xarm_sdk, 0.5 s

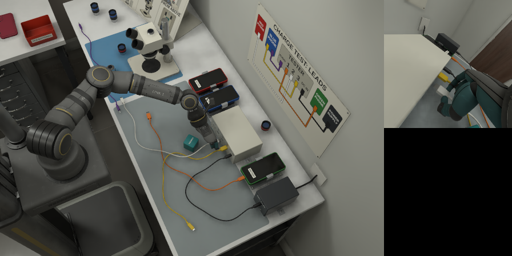R 573 -85 40, 21 -6 -98, -4 -100 6, 6, tips 15 25 91, 15 49 92, 5 38 53. Base. Camera 215 -637 1300, 22 45 -87, 90 -43 0
arm.set_servo_cartesian([572.9, -84.9, 40.1, 176.7, -12.0, -1.5])
arm.set_gripper_position(62)
arm.move_thumb(15.0, 25.2, 90.7)
arm.move_index(15.1, 49.3, 92.2)
arm.move_middle(5.1, 38.0, 52.5)
base.move(0.0, 0.0, 0.0)

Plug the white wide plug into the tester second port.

arm.set_servo_cartesian([575.8, -86.1, 39.6, 176.6, -12.0, -0.9])
arm.set_gripper_position(0)
arm.move_thumb(15.7, 33.5, 86.8)
arm.move_index(16.7, 41.3, 87.5)
arm.move_middle(5.1, 37.3, 53.2)
